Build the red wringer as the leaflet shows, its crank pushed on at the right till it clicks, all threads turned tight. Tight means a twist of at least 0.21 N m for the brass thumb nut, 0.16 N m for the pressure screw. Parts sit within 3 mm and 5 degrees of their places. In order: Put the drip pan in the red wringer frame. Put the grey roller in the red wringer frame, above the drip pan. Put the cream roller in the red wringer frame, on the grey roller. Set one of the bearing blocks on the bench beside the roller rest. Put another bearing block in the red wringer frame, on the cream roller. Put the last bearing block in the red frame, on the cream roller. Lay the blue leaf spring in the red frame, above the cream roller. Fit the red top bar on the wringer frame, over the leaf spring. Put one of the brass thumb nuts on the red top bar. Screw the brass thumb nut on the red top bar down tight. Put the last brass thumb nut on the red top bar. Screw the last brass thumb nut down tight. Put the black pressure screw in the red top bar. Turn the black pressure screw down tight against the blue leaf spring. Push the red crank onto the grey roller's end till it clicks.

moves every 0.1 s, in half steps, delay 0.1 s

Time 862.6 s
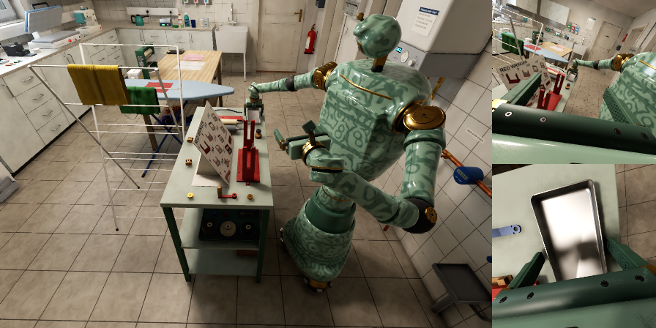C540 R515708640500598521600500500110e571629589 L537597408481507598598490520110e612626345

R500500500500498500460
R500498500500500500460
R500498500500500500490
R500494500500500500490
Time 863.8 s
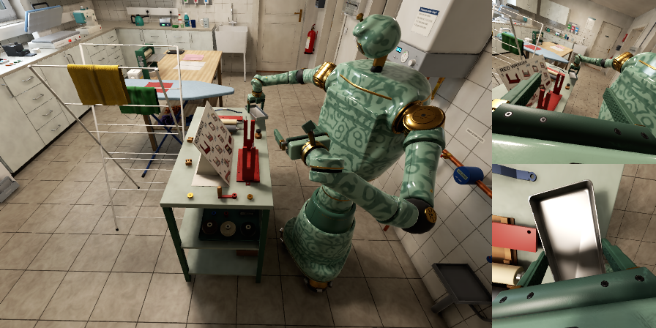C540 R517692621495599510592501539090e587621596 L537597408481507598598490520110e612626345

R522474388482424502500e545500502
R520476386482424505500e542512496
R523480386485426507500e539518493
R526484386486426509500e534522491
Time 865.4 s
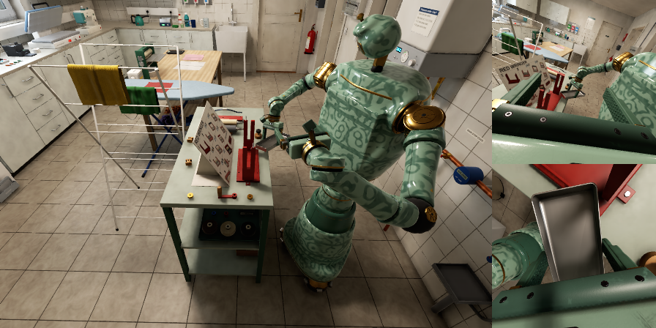C540 R539697529495596473421512560091e594628594 L538596408481507598598490520110e612626345

R495506393503446511500
R485498400504452510500
R475496399506454508500
R468496397507456507500
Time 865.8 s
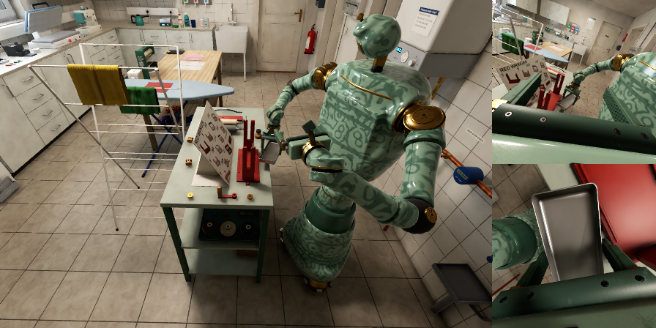C540 R537699507498597475404505527091e572634586 L538597408481507598598490520110e612626345

R465500412506462506500
R467508433504472504500e441524435
R478508462502484504500
hold
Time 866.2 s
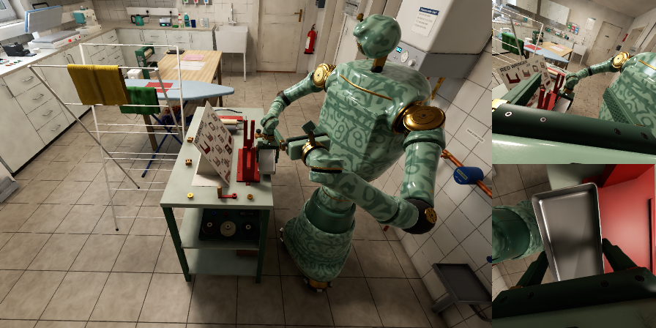C540 R529700490500598479400501502091e556645570 L537597407481507598598490520110e612626345

hold
hold
R493498502503498500500
R480496503503494500500e480486495
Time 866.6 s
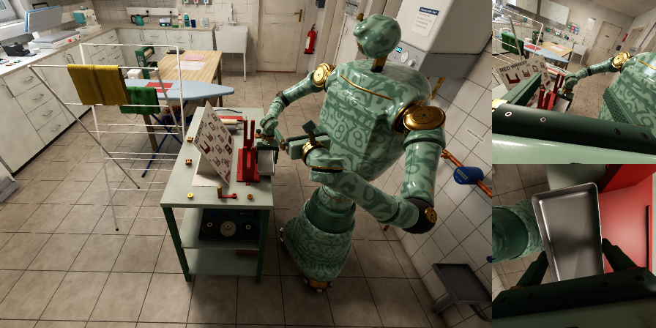C540 R529700490500598479400500501091e555645568 L537597408481507598598490520110e612626345

R460496504503494500500e469480492
R442496503503494500500e469484487
R431496500
R416494498
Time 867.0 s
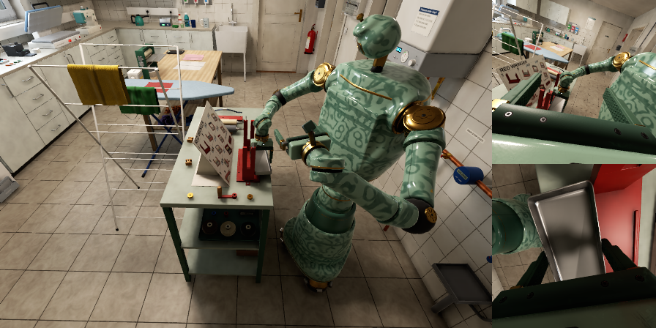C540 R522700491504598482400503492090e549642566 L538596408481507598598490520110e612626345

R415496496497514506490
R421498490496516507490
R436504486497518509490
R451510481496520510490
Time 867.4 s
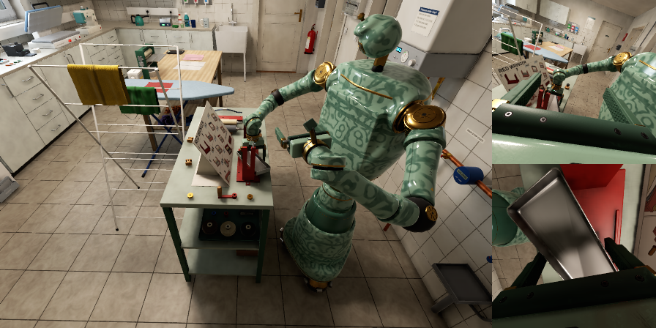C540 R512701494507598483401505487104e545640563 L538596409481507598598490519110e612626346

R463518478495522511490
R498498496501500499490 B500500500
R499492499503502497490
R494496497499512501490
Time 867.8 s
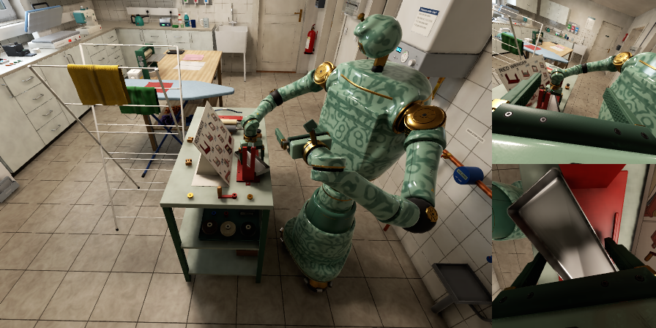C540 R511702494511598486402508480102e543640562 L538597408481507598598490520110e612626346

R491496495496516504490
R491496495499514504490
R491498495499512504490
R493498496
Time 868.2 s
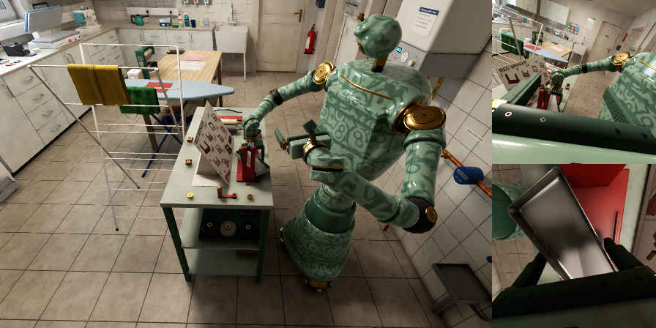C540 R512702494509598485402507483101e543640562 L538596408481507598598490519110e612626345

R493498499
R494498500
R497498500
R497498500
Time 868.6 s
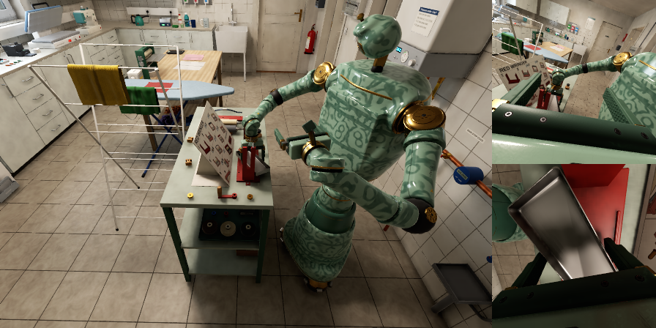C540 R512702494509598484401506484101e544640563 L538597408481507598598490519110e612626346

R497498500
R499498501
R499498501
R499500501
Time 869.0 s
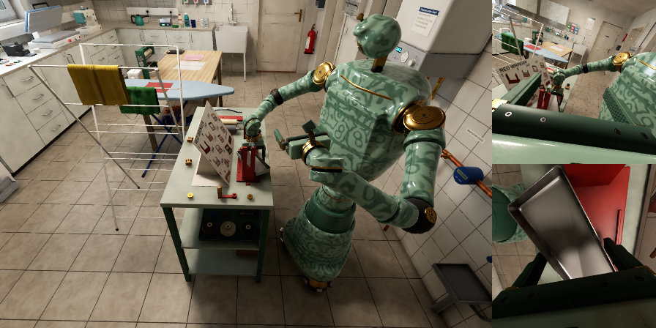C540 R513702494508598484401506485100e545640563 L538597408481507598598490519110e612626346

R493498499499506501500
R484494493499510504500
R474488486496518507500
R466484478495526511500
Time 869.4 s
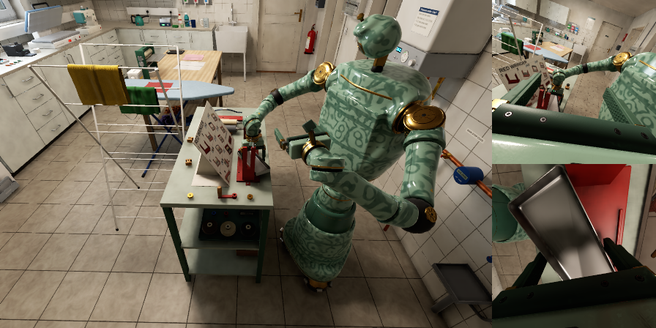C540 R513702494509598484401506485100e545640563 L538596408481507598598490519110e612626346

R475482477492528512500
R498484473492528512490
R518488476492524509490
R535494484493520507490
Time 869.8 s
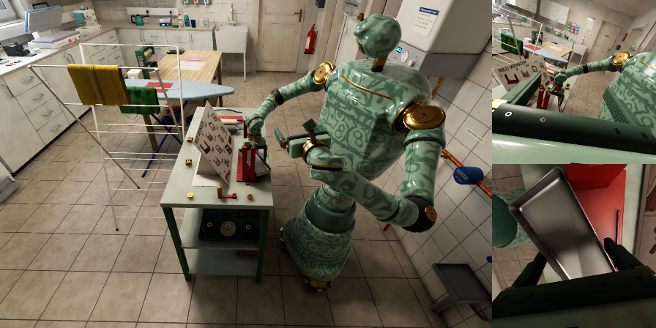C540 R515701492504598483400503491101e545640564 L538596408481507598598490519110e612626346

R549496492
R556498496497508503490e527512518
R554498499499504501490
R541498500500502500490
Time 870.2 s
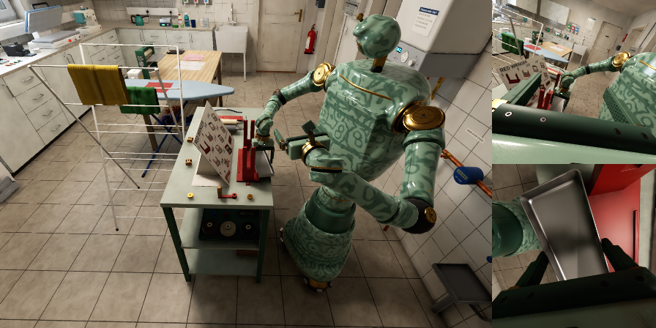C540 R525700490500598480400500497092e550642567 L537597408481507598598490519110e612626345

R524498501500502500490
R511498500499502499490
R503498500499500499490
hold
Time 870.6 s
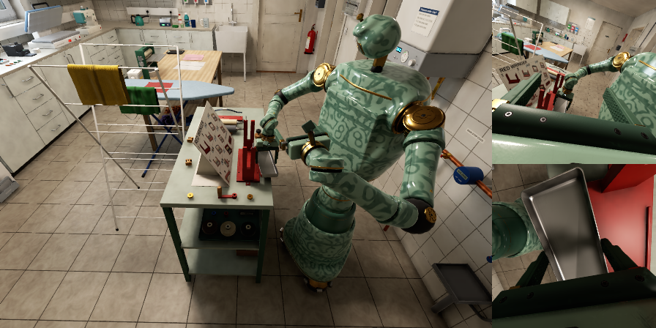C540 R529700490500598480400500499091e552642569 L537597408481507598598490519110e612626346

hold
R499498504501502501500
R496498510501506501500
R493500519501510499500
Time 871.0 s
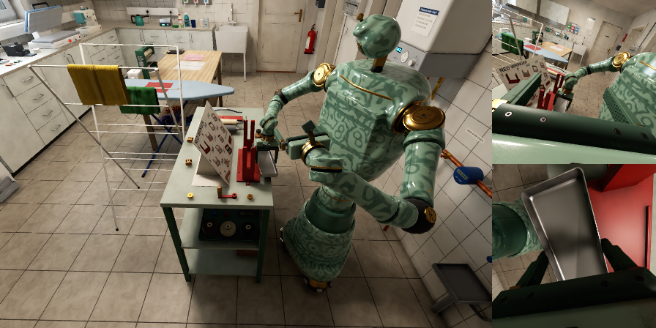C540 R529700491500598480400500499091e552642569 L537597408481507598598490519110e612626346

R492502526501514499500
R492500526501514499500
R493500521501512499500
R496498513
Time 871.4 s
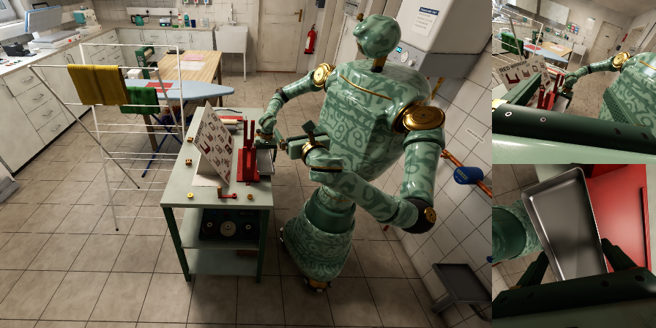C540 R527701496499598481400501509091e554641572 L537597408481507598598490519110e612626346

R499498504
R500498500
hold
hold
R497498500
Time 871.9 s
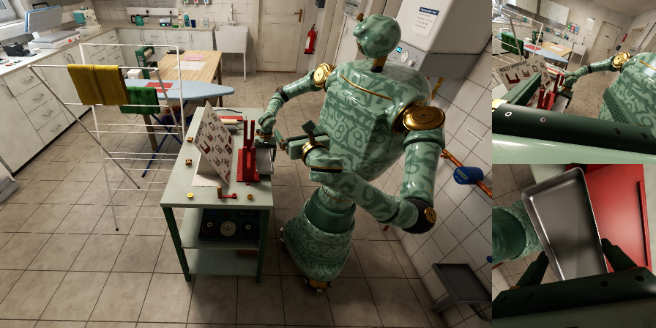C540 R527701497499598482401501510091e554640573 L537597408481507598598490519110e612626346

R492498500
R484498499
R479498499
R472500501
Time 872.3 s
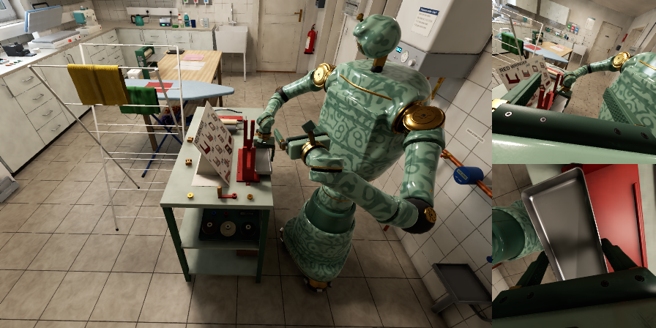C540 R524701497499598482401501510091e554640572 L537597408481507598598490519110e612626346

R465500499
R462500499
R458498501
R455500501
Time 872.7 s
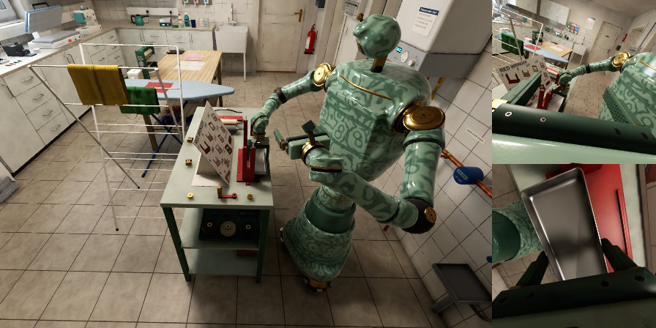C540 R516701497499598482401501510091e551640570 L537597408481507598598490519110e612626346

R456500500
R462504499
R472510501
R483514500
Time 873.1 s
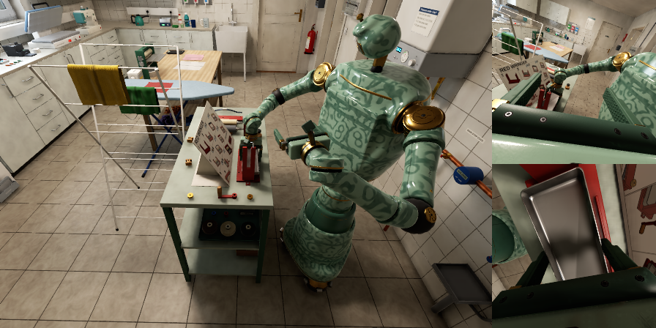C540 R508702497499598481401501510091e548640567 L537597408481507598598490519110e612626346

R493516502
R499514501
R500516500
hold
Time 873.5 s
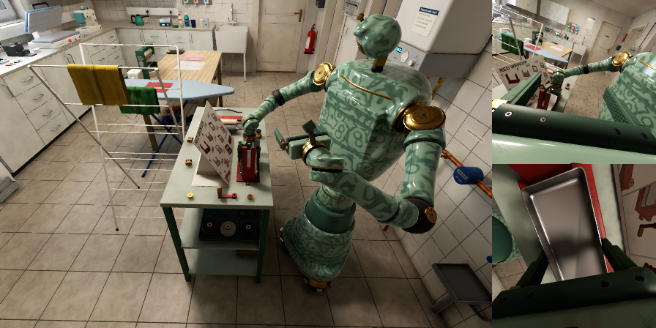C540 R506705497500598481400502510091e547641565 L538596408481507598598490519110e612626346

R500512500
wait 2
R500506500
R500502500
R499500499502500507500
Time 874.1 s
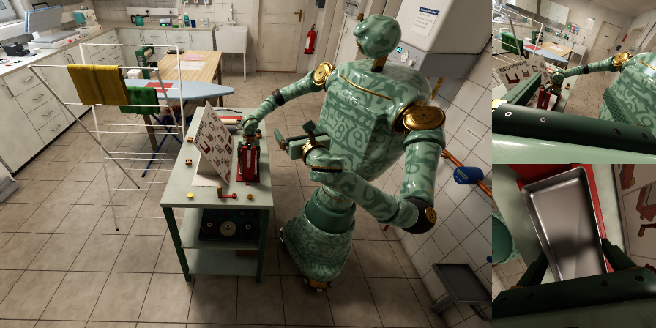C540 R506705497501598481401503510091e547641565 L538597408481507598598490519110e612626346

R497500500500496508500
R499504501
R501506501e507508498
R500506500
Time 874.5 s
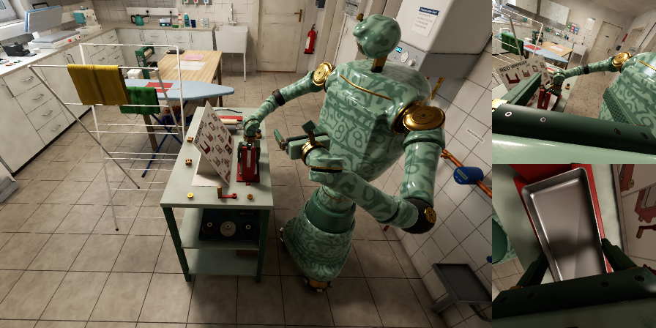C540 R505706497497598481400499508091e548642565 L537597408481507598598490519110e612626346

R500506500
hold
hold
R500508500500500503515
hold
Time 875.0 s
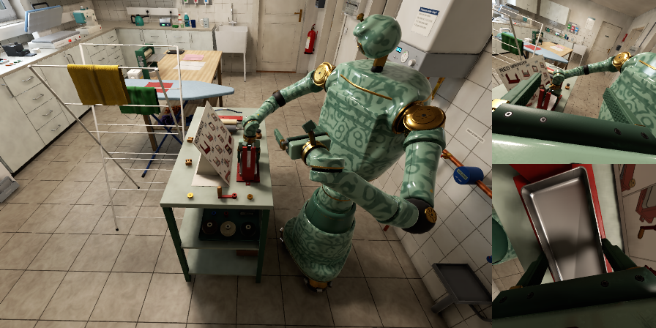C540 R505706497498598481400499508090e548642565 L538597408481507598598490519110e612626346

hold
R506508500500500500500
R507504501
R507480501
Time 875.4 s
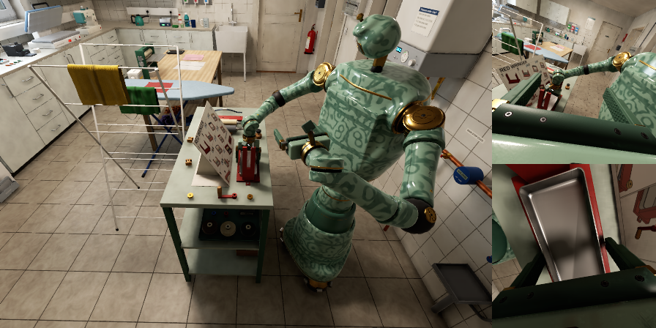C540 R505706497498598481400499508105e548642565 L537597408481507598598490519110e612626346

R503450503
R488424513500510500500
R475414526500520497500
R464408535500526497500
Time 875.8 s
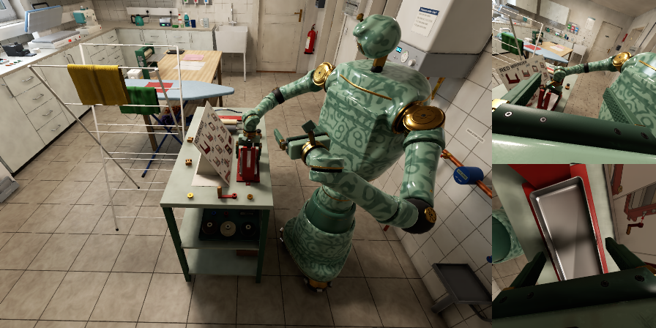C540 R504697498497598481401499511106e547638568 L537597408481507598598490519110e612626346

R461408540500530497500
R459408543499532499500e492460520
R457410548500532500500
R456414552500532500500
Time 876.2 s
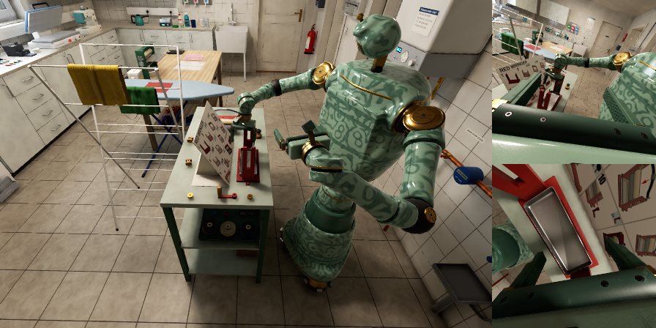C540 R496677506494598481405500531106e544629573 L537597408481507598598490519110e612626346

R455420559500532500500
R453432569499530501500
R452444579500528503500
R455464590500526503500
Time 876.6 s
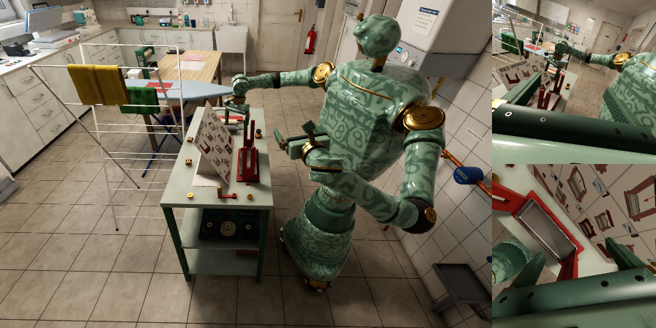C540 R487660519490598483415500553106e544619577 L537597408481507598598490519110e612626346

R457482597500522503500
R460500603500522503500e522482524
R461508604500526503500
R464516604500528506500
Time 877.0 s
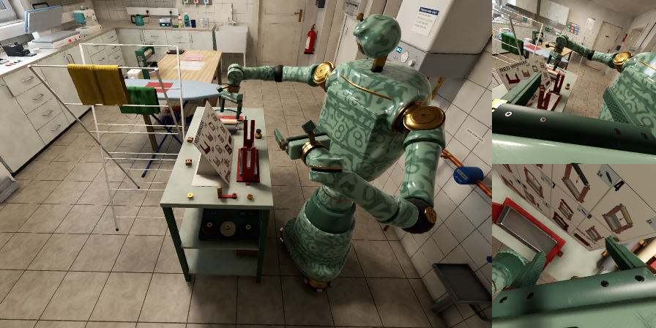C540 R478656539485598485426499567106e548613583 L537597408481507598598490519110e612626346

R466522603502532507500
R468526603500534508500
R468530603497538509500
R467534601497540511500
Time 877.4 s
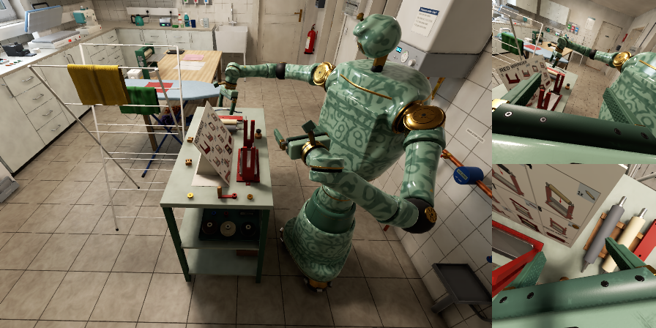C540 R471660561478597488443497582106e552610587 L537597408481507598598490519110e612626346

R468542597496544513500e511520503
R471550580496546516500e510534498
R476562560495548517500
R481576523493546519500
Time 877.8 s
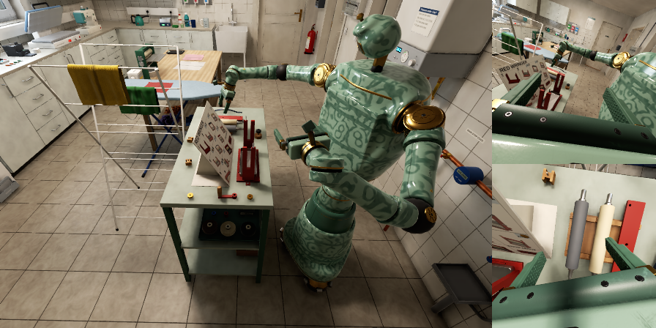C540 R464668581467594494472496596106e555614587 L537597408481507598598490519110e612626346

R488586492493542519500
R490584479495530514500
R490572482497516509500
R493542487499506504500
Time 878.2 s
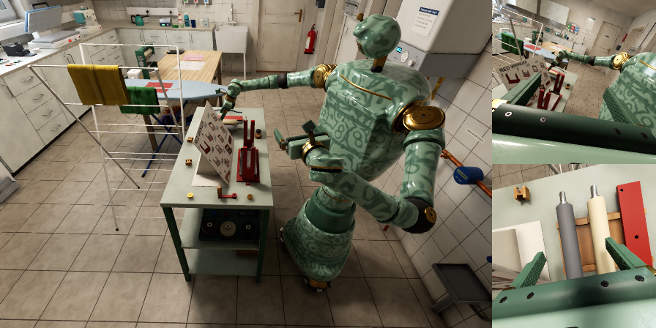C540 R461685583455589501501499600106e557626584 L537597408481507598598490519110e612626346

R498514496500502503500
R501500499
hold
R499500499500500500460
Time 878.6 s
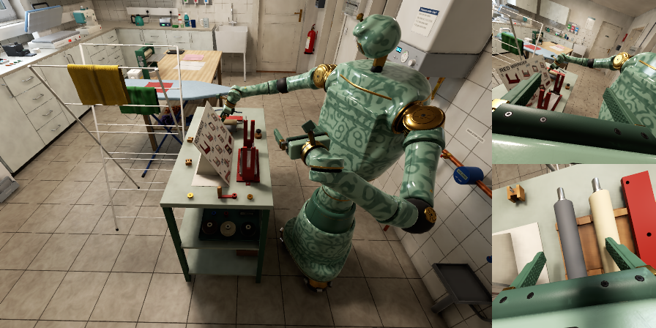C540 R460690582453588503504499600106e557630582 L537597408481507598598490519110e612626346

R496510496500500500460
R490520493500500500467
R487530490
R484538490
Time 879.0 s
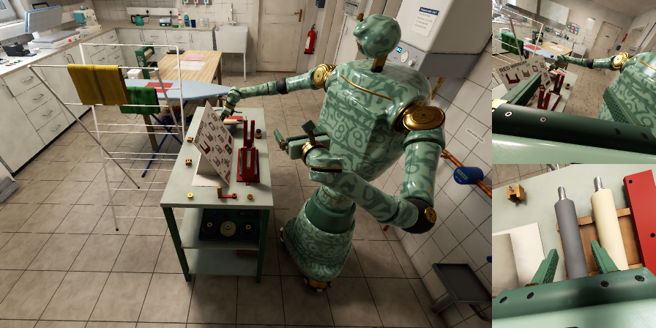C540 R459693582453588503504499600058e555631580 L537597408481507598598490519110e612626346

R486540492
R487536496500500500500
R493528499
R496520499
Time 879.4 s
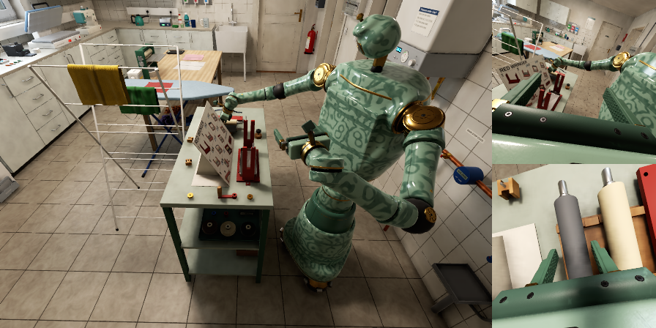C540 R456701580453588502505500600058e551636574 L537597408481507598598490519110e612626346

hold
hold
hold
hold
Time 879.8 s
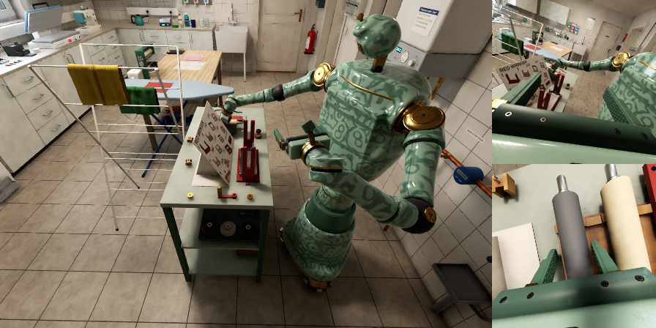C540 R455704580453588502505500600058e550637572 L537597408481507598598490519110e612626346

hold
R500498503
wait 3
R501498501500500500460
R501500501500500500460
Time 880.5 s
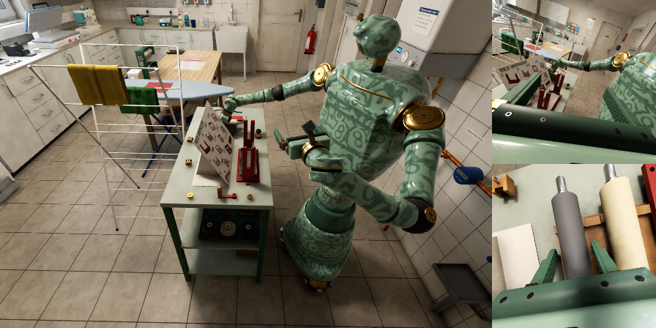C540 R455704580453588502505500600058e550637572 L537597408481507598598490519110e612626346

R501500499500500500460
R500500497500500500490
R500484497500500500490
R501454499497500500490
